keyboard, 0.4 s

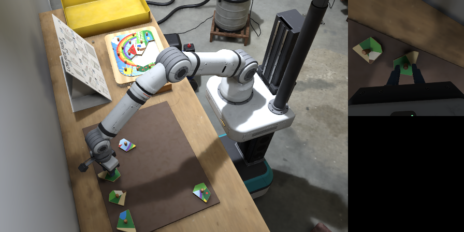R -275 1169 596, 0 100 0, -77 0 64, 30. Base. Camera 2078, -1 80 60, 100 1 0

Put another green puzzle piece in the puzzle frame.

> d1 f9 x30
